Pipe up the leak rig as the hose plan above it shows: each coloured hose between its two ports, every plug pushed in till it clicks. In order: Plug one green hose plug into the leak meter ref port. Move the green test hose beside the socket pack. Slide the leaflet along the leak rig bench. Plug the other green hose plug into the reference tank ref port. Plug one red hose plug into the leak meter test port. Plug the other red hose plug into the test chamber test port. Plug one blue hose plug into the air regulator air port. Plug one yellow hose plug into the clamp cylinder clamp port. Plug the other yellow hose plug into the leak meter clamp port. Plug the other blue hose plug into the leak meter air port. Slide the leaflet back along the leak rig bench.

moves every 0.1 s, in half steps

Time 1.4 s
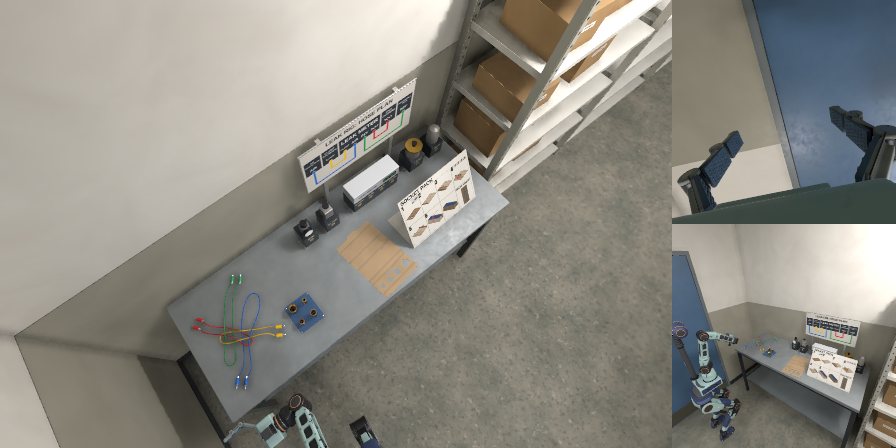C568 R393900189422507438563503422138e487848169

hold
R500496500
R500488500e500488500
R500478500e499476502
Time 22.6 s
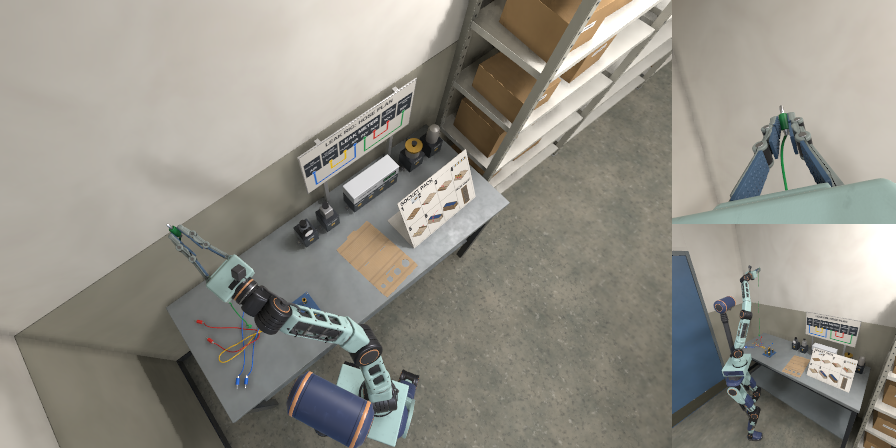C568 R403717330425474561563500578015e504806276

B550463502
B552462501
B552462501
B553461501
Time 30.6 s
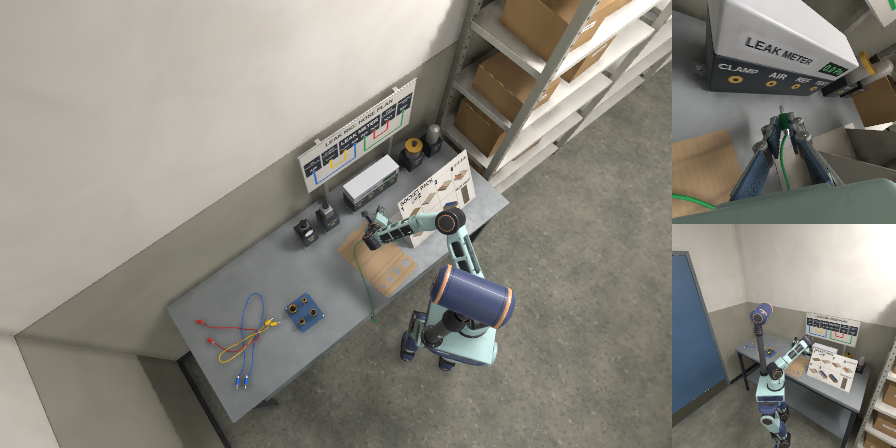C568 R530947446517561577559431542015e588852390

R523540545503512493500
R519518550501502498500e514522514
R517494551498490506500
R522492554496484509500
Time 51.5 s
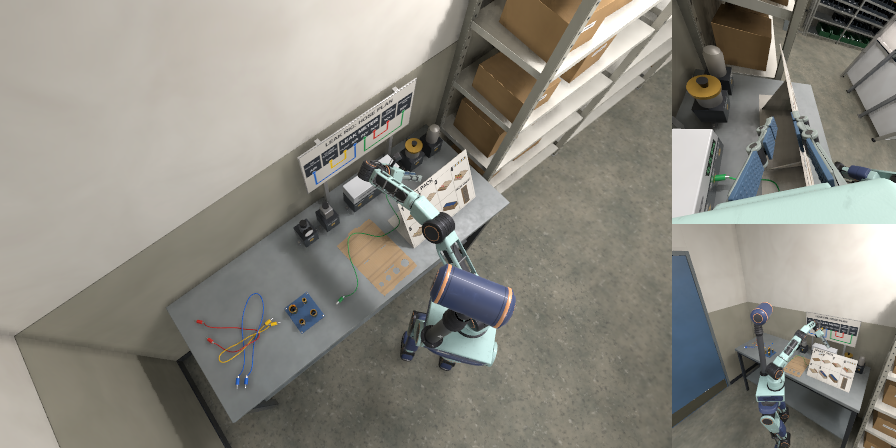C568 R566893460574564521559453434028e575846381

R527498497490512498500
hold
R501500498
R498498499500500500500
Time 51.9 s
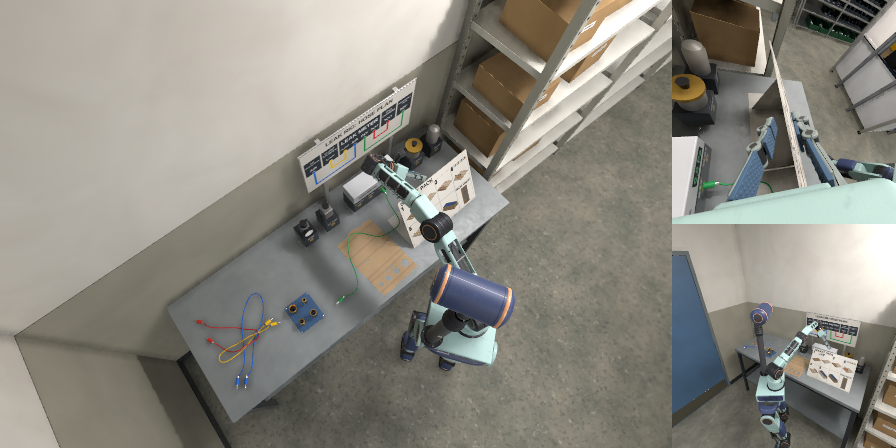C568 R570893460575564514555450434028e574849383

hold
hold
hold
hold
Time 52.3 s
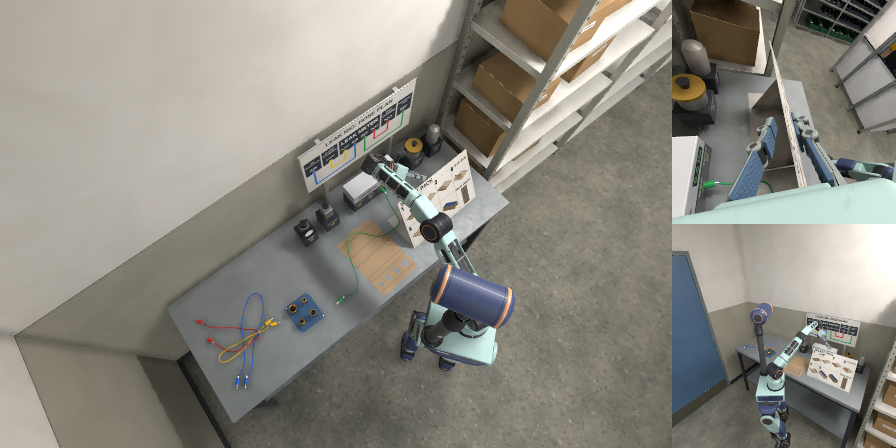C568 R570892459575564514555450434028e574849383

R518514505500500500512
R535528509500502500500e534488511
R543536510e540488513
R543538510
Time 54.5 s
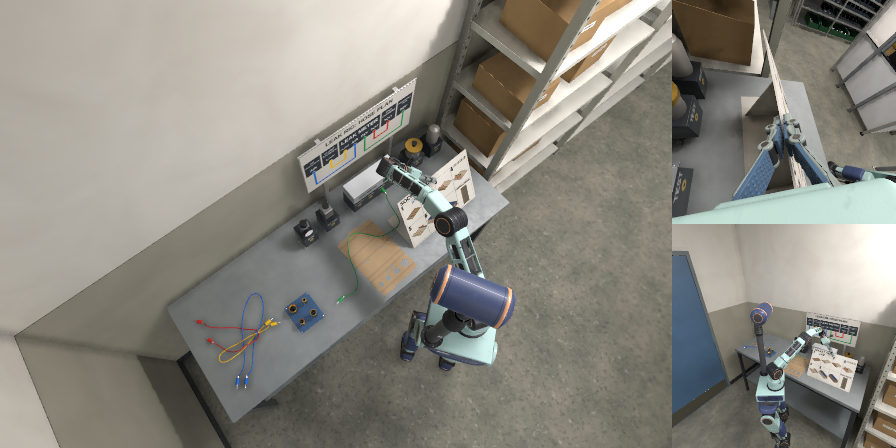C568 R585905463575564513555450433002e586845386

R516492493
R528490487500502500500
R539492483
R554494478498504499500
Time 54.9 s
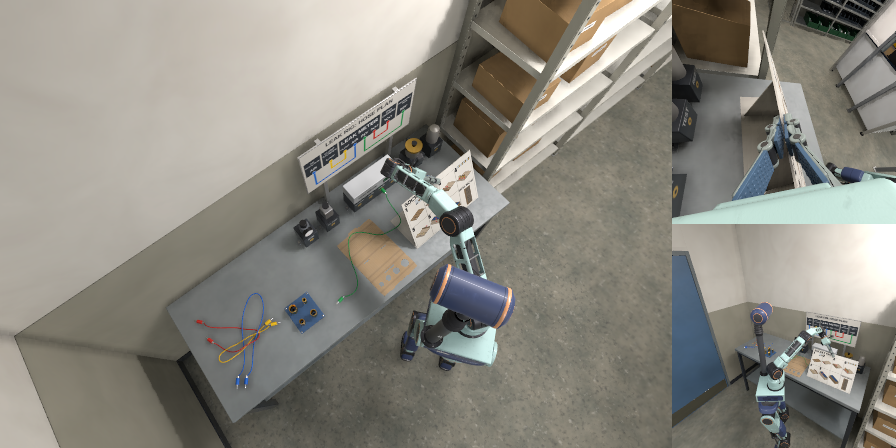C568 R591904460575564513554450433004e591839384

R563498475
R574500475500504500500e553462484
R575502478500504500500
R568500485
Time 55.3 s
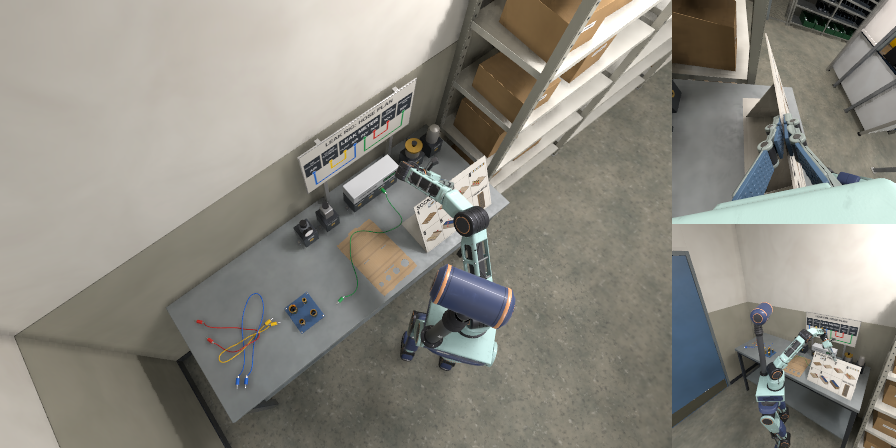C568 R604904456576564512553450431003e602831380

R559498493497502501500
R551498500
R545500507498502499500
R535502509
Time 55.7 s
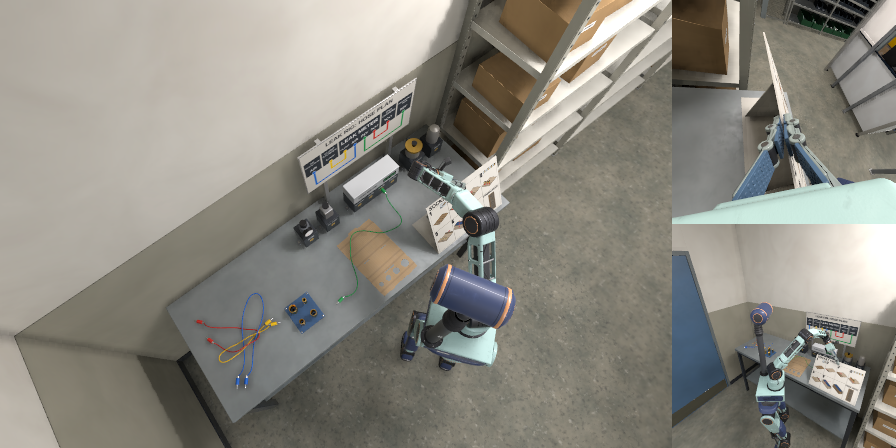C568 R617904455576564510552450431002e607828378

R526504510
R519506507
R510508506
R505508504499500502500
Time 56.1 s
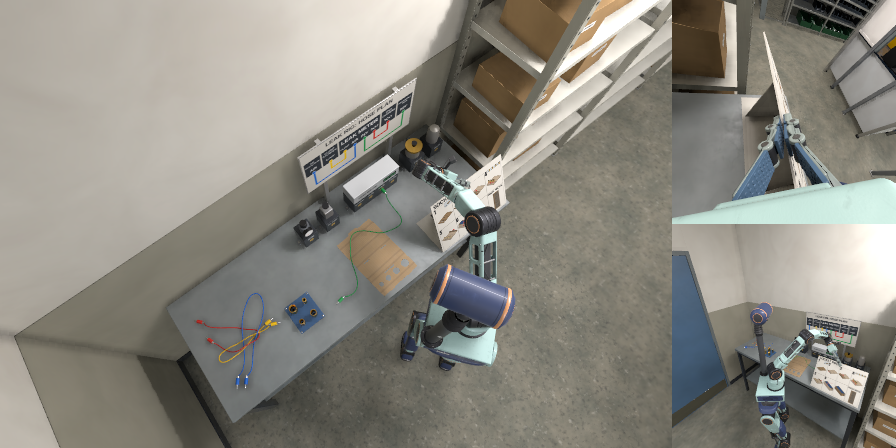C568 R622905457576564510551449431002e609828379

hold
hold
R499500502500500500500
hold
hold
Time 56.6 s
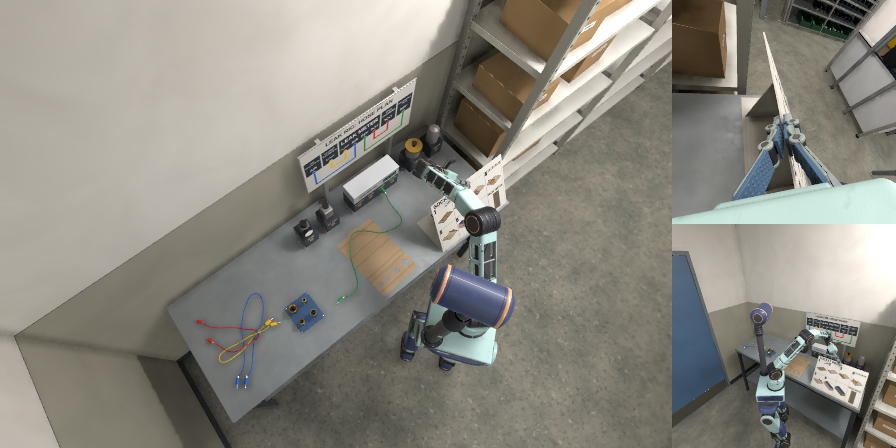C568 R622905457576564510551450431002e609828379

hold
R500502500500500500522
hold
hold
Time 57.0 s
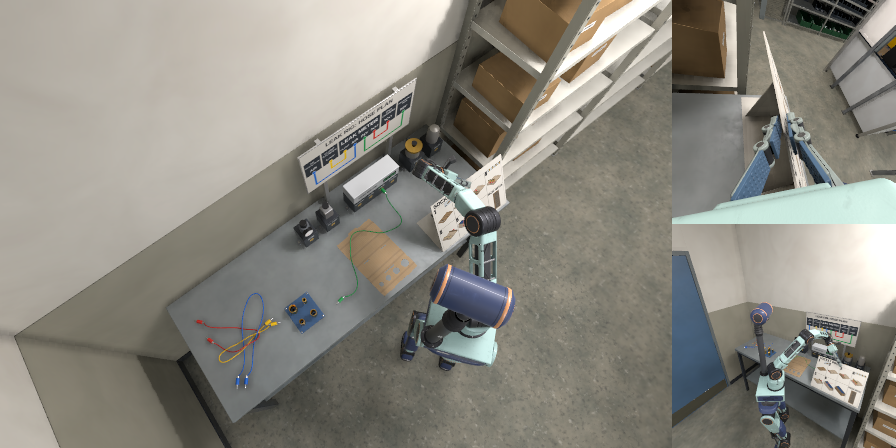C568 R622905457576564510551450431019e609828379

hold
hold
Re513504505
R500500500499500502500e528510511
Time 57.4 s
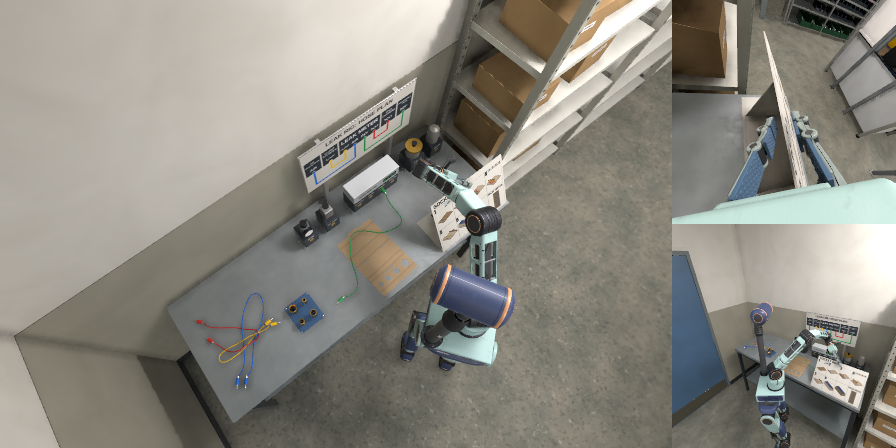C568 R621905457576564510552450431028e610828379

Re537514514
Re538520517
Re537522516
Re537524516
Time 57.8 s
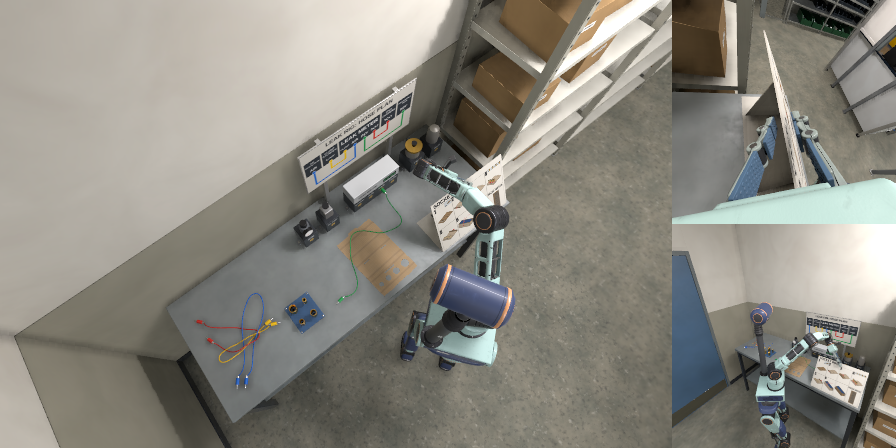C568 R622905457576565510552450431028e618832383

Re536526518
Re534530517
R487492499
R469478497501498498500e474490494
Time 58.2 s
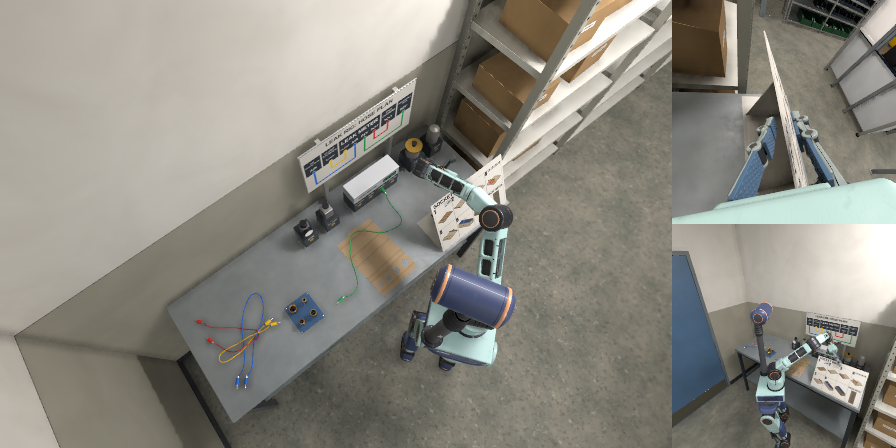C568 R620904457576565510552450431028e624837386

R446452494501490498500e445458475
R432430493501482498500e445448464
R427412495501470498500e465448457
R428404498499456497500e485446449
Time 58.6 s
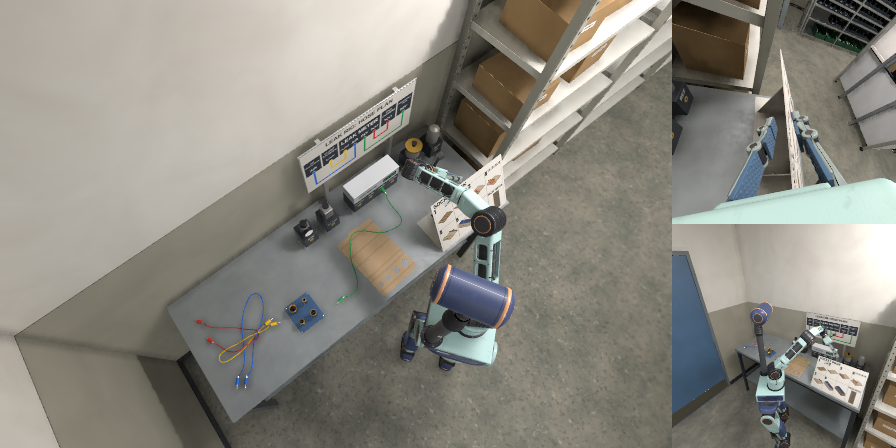C568 R605888456574563524563449441028e614827379

R432404499498450495500e497444441
R437410497498448495500e504446439
R436420494498448495500e509448437
R437430491498448495500e512454436
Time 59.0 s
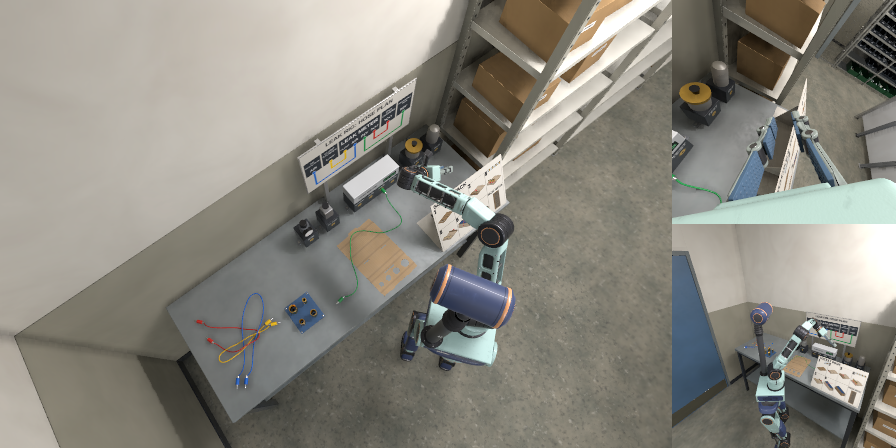C568 R593871455564561547577446466028e614816366

R437440486498448495500e514458435
R436450482496448494500e516462436
R435462475493448495500
R433474468493448495500
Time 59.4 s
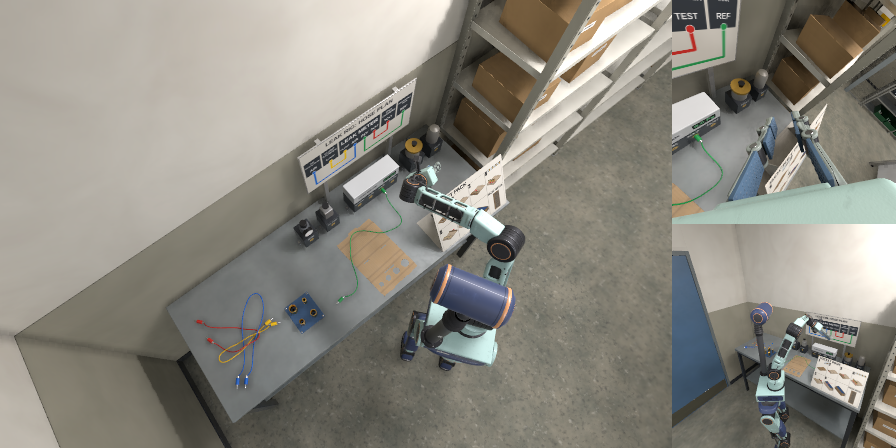C568 R577859450540561568581441504028e617807351

R430488460493448495500
R427504450491450496500e511476433
R424522441489450496500e510482440
R425538434487450495500e511486449
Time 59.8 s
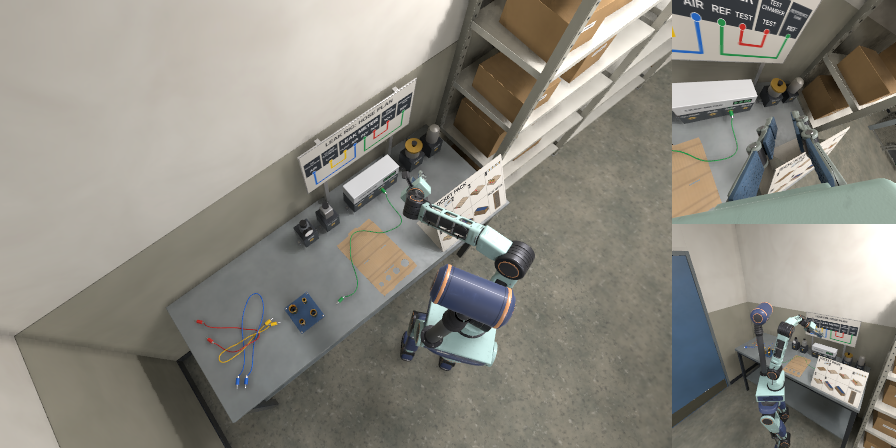C568 R561861439515565575570440538028e619801336

R425552428484450496500e522494472
R424560426484452496500e535504503
R428564425484456496500e537512527
R429570423484456498500
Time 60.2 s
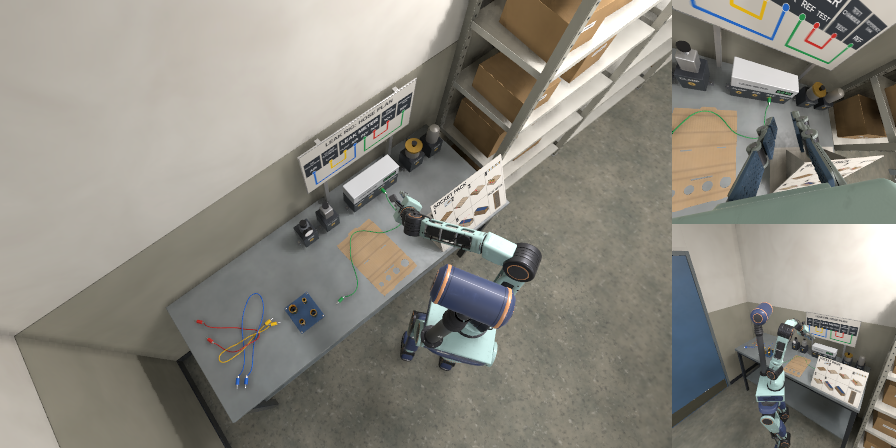C568 R546873424495572570552442563028e625802334

R429574423484456498500
R433574425482456497500
R433574425480456497500
R435576424480456497500
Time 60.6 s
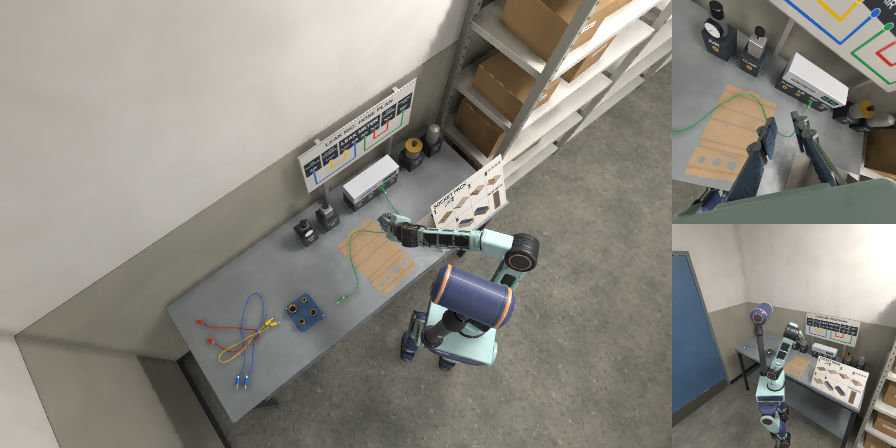C568 R531889407476580555526450583028e627805343

R437576424479456498500e499532575
R438578422478454500500e497544591
R435578424477452500500e490556599
R437576424477452500500e480566602
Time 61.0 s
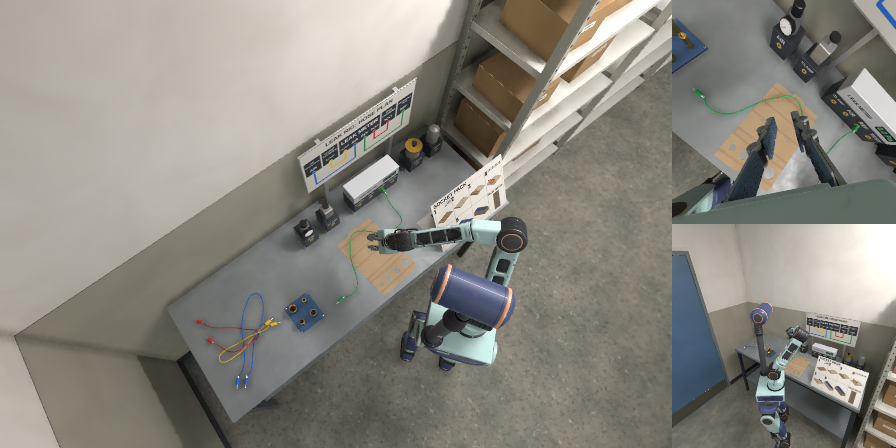C568 R515908389461588528490466593028e625813361

R440576423477454500500e473578603
R440576421476454501500
R442576424475454503500
R442576422475454503500
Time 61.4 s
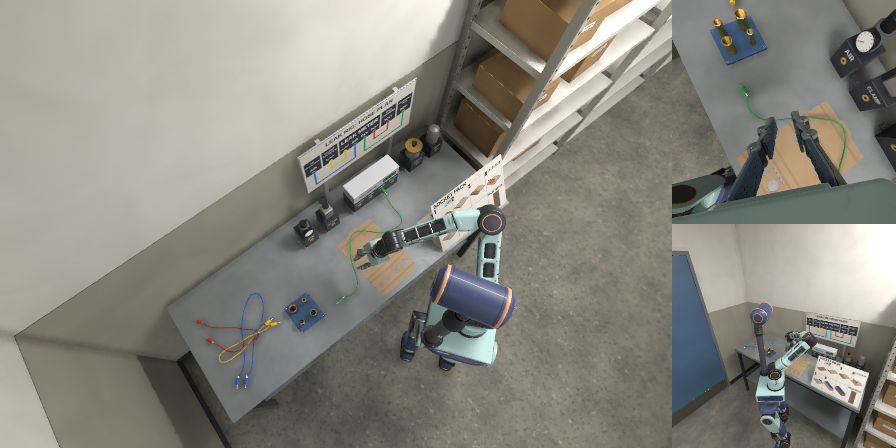C568 R502925371456590497457483589028e617831382

R446574423475456503500
R452574424474460505500e449624566
R460568431477466504500e455616551
R468554445481474504500e458594531
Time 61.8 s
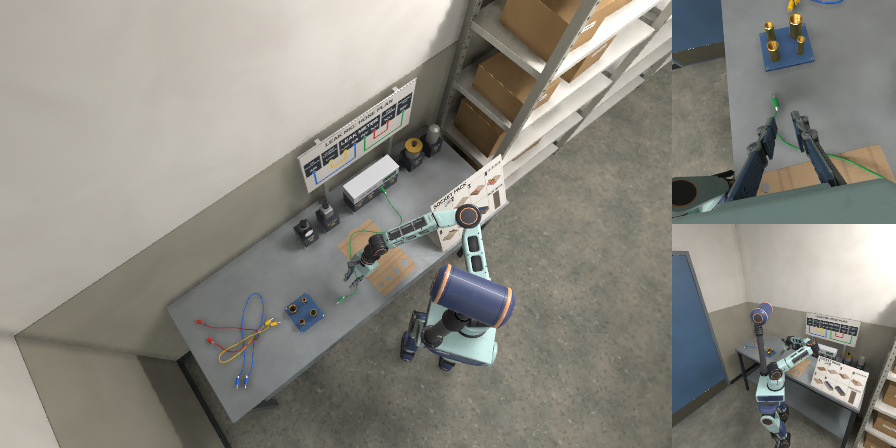C568 R492940356459586469434496575028e605856396

R477540459486482503500
R485526473490490503500
R493514484495494502500
R496506494
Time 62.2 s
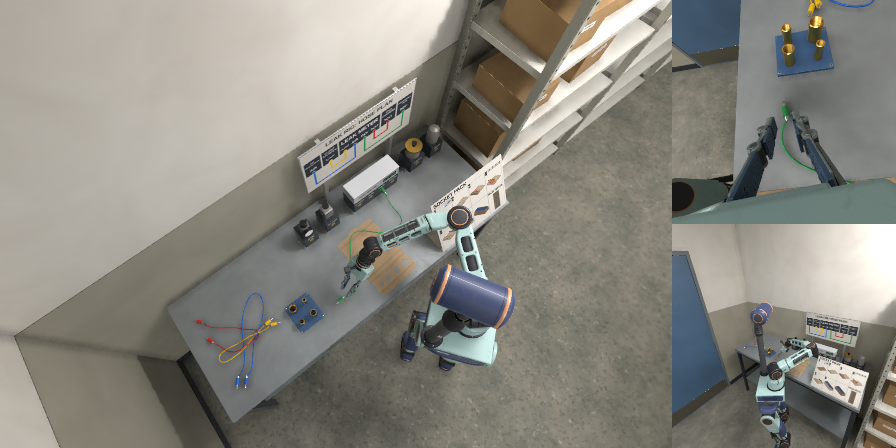C568 R489946350461583460428500569028e600867399

hold
hold
hold
R492516493500502500500
R483534483500504500500
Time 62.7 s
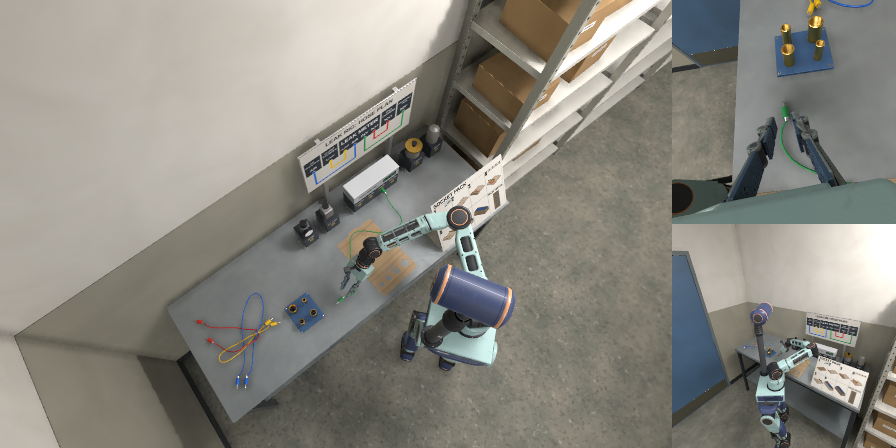C568 R489947350460583460429499570028e599868399

R476546478
R476548478500504500500
R481546482e471520497
R489542489
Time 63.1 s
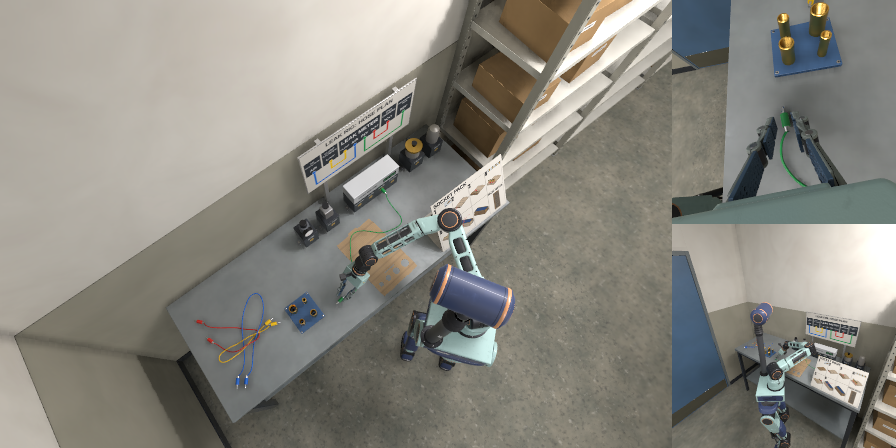C568 R484957345460583461430500572028e591871398

R495532496
R497522497
hold
R500504500
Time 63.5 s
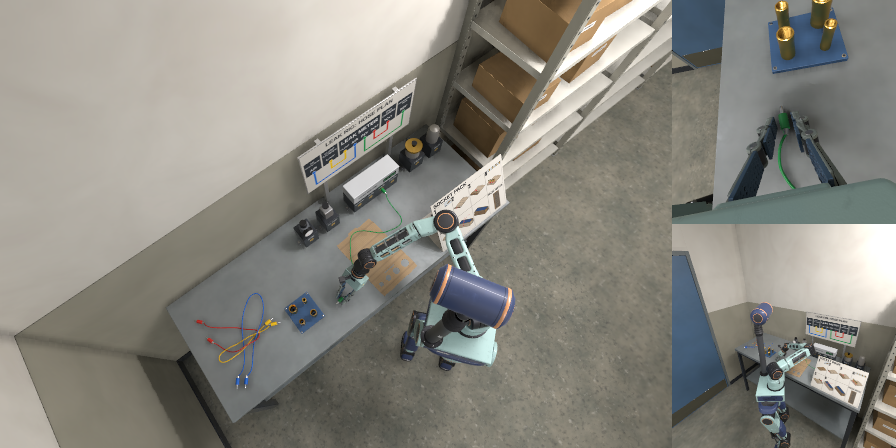C568 R483962344460583461430500572028e589874398

hold
R500500500500500500472
hold
hold
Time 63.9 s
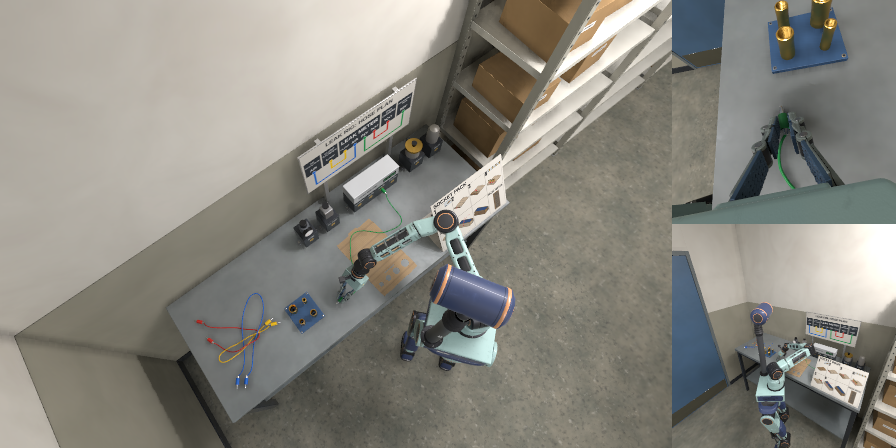C568 R483962344460583461430500572016e589874398

hold
hold
hold
hold
hold
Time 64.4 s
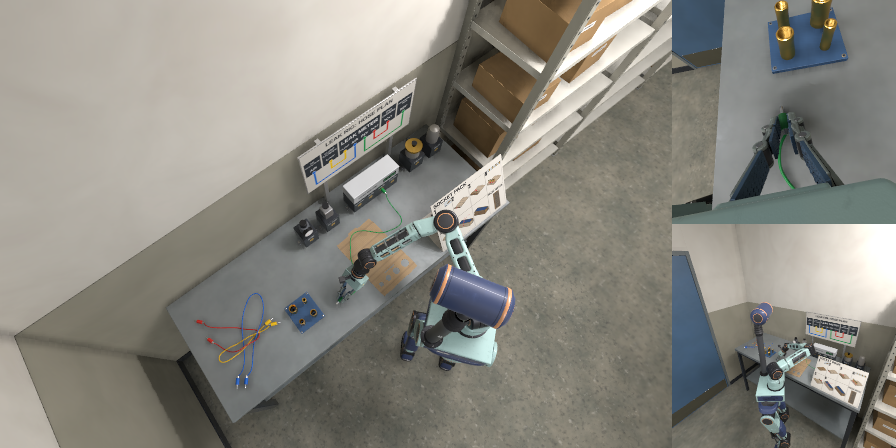C568 R483962344460583461430500572014e589874398

R501472503500502500500
R501440509499504502500
R506416528498512506500e546460503
R507400550494524510500e571460506
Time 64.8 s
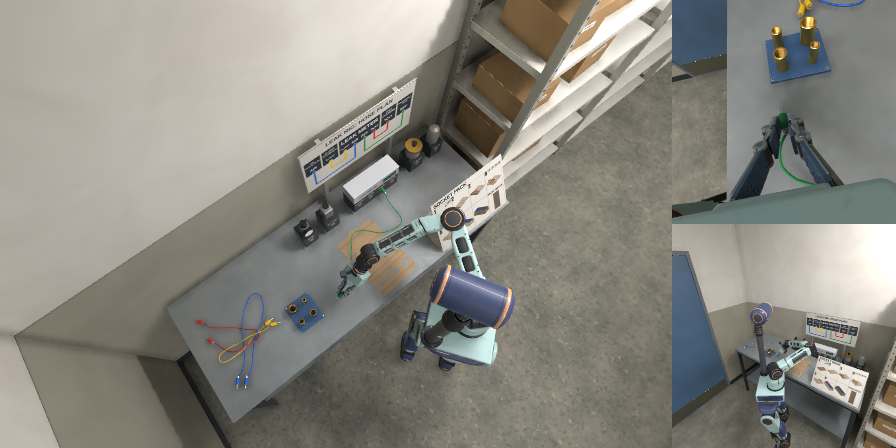C568 R484948349454581464436498577014e594867398

R510396568492532516500e589456502
R512400580491536518500
R514404585489538517500
R515404589489540517500
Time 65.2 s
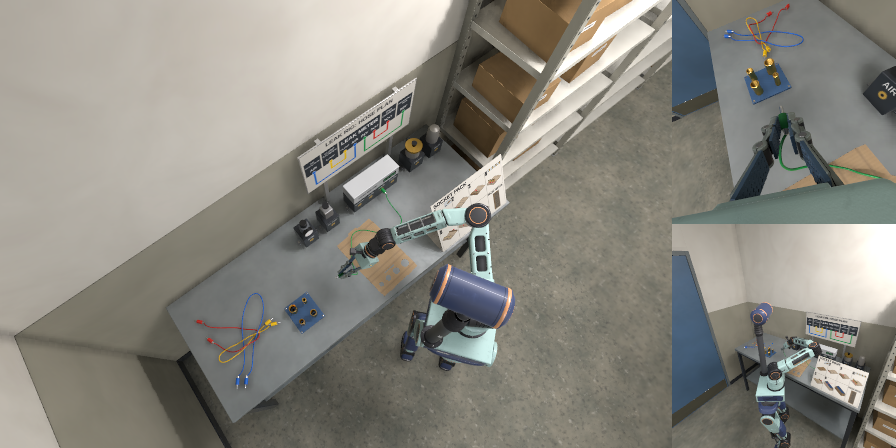C568 R486929364438573472457497590014e614857397

R517406590489542517500
R517410590490544515500e569442466
R517412590491546513500e557434458
R518412593492546514500
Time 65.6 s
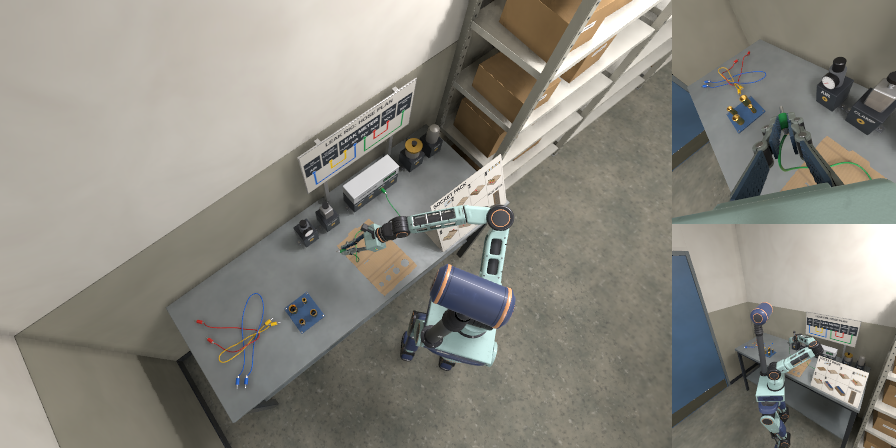C568 R491906386422563494493502600014e629844389

R522414594492548514500
R523416595493548512500
R528418601492550510500
R533426603493552508500
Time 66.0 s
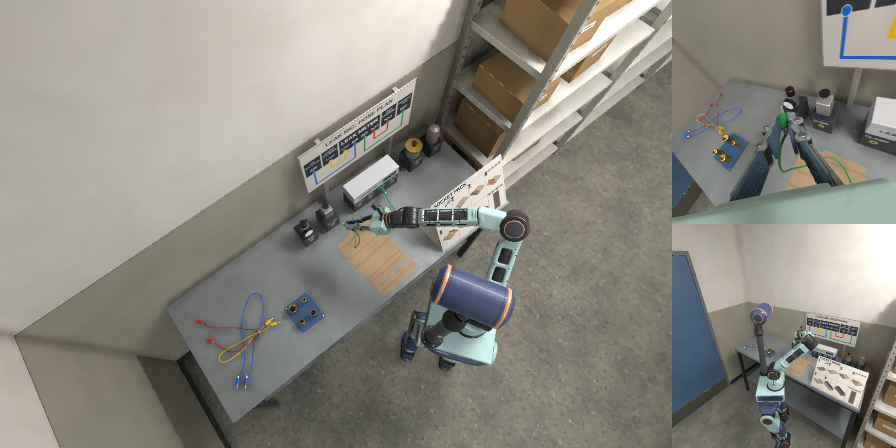C568 R496888407420556519529509595014e634825374

R543436606493552506500
R549446607495552502500
R559466608496548499500
R562482601499544497500
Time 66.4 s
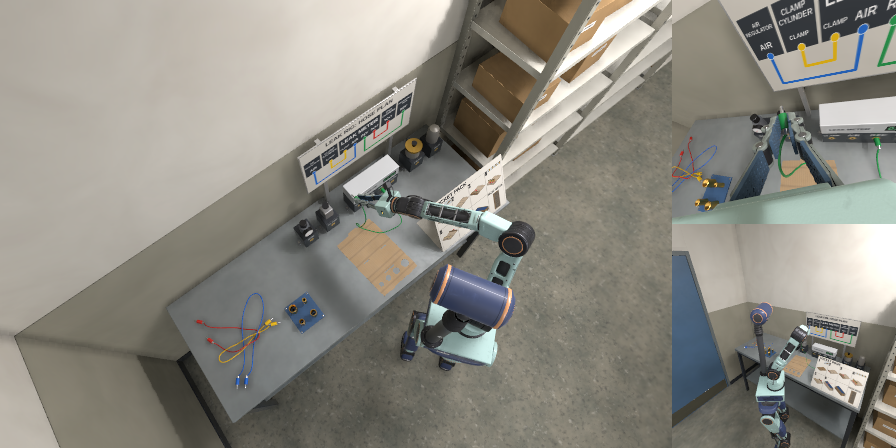C568 R506879428429556542558513580014e628811357

R560498583499536497500
R553506563500526496500e473484477
R540510546500518494500e481492488
R524510526500510496500
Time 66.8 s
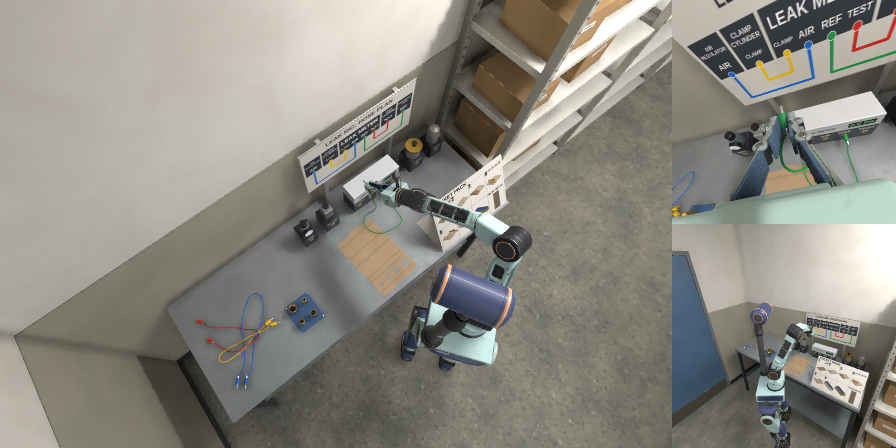C568 R518879443441558556574512566014e622807351

R512506513501506498500
R503502503
hold
hold
